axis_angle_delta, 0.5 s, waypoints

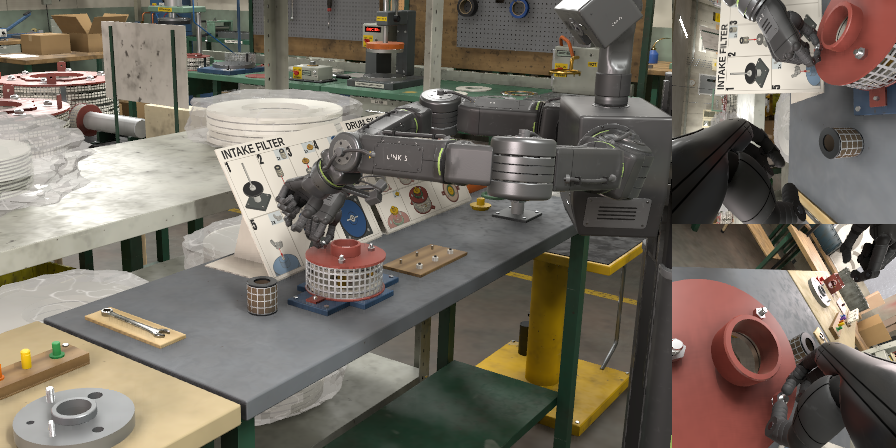R 605 53 86, 17 -8 -98, 37 93 -2, 2, tips 15 29 90, 15 51 91, 6 36 58, -8 34 52, -17 33 47. L 638 258 183, 52 25 -82, -42 91 0, 11, tips 15 -23 90, 15 -56 92, 6 -37 62, -8 -34 56, -18 -33 50. Base. Camera 388 1690 614, 11 -95 -28, -99 -12 1

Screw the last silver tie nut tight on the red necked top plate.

right position: -0.1 0.0 -0.1; rotation: 0.03 -0.02 -1.00 28.7; gripper: 0.0; thumb: -0.1 0.0 0.0; index: 0.0 0.0 0.0; middle: 0.0 0.0 -0.2; ring: 0.0 0.0 -0.1; little: 0.0 0.1 0.0
left position: 0.1 0.1 -0.1; gripper: 1.1; thumb: 0.0 0.0 0.0; index: -0.1 -0.1 0.0; middle: 0.0 0.0 0.0; ring: 0.0 0.0 -0.1; little: 0.0 0.0 0.0
base: 0.0 0.0 0.0
